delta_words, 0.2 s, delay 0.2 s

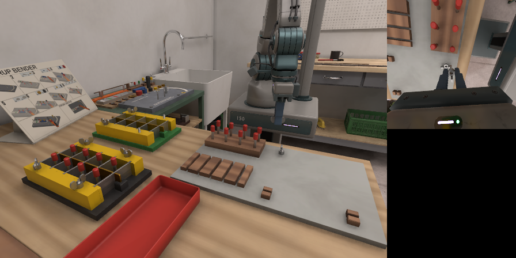R 254 253 635, 0 100 0, 27 0 96, 16. Base. Camera 371, -1 40 92, 100 3 0

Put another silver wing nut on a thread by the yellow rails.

R left 95 up 2 away 50 cw 1 close 16 B500500500
